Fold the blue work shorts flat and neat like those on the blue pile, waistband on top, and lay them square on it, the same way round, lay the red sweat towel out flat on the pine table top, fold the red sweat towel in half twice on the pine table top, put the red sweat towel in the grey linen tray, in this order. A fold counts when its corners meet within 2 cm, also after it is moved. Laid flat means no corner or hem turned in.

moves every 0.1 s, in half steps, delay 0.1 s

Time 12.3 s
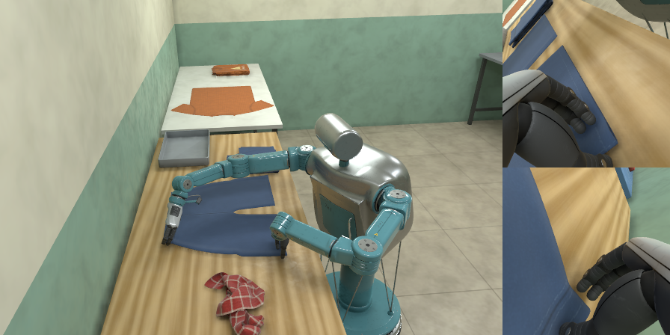C528 R413754579463593495499495400040t515520624i521574626m504574625e483712651 L524754558500600500508501400038t515480625i521427625m504427625e583711497

hold
Li500498500
hold
Rt501500500
R498508500500500500500t501503500i500496499m500498500 Lt500496500i500501501m500502501
R498506502t501505500i500494499m500496500 L498506500t500494500i500504501m500504501
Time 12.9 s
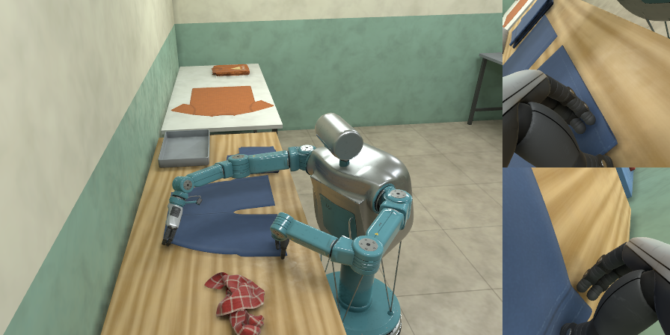C528 R413754579462592496499495400039t514520624i521573626m504574625e483712651 L524754558499600501508501400038t515480625i521427625m504427625e583711497

Ri500495500m500496500 L498504502i500504500m500505500
R498504502t501505500i500496500m500496500 Lt500495500i500506500m500505500
R498504502t501505500i500496500m500496500 L500506500t500495500i500506500m500506500
R498506502i500495500m500496500 L500506502t500495500
R500506502t500505500m500496500 Lt500495500i500506500m500506500
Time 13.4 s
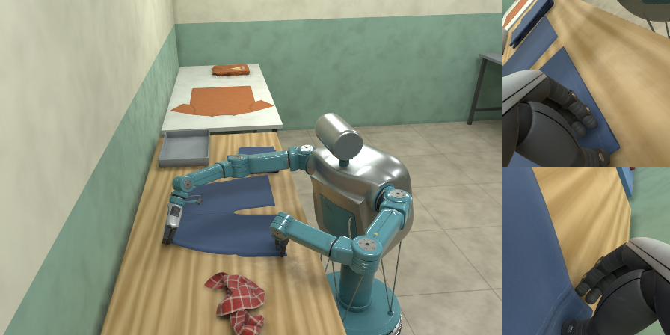C528 R413754580462592496499495400028t515524625i521566625m504567625e483712651 L524754559500600501508501400022t515471625i521434626m504434626e583711497

R500506502t500505500i500495500m500496500 L500506500t500495500i500506500m500506500
R498506502t501506500i500495500m500496500 L500506500t500495500i500506500m500506500
R498506502t501506500i500495500m500496500 L500506500t500495500i500507500m500506500
Rt501506500i500495500m500496500 L500506500t500494499i500507499m500506499
R500506502t501507499i500494499m500496500 Lt500494499i500508499m500507499
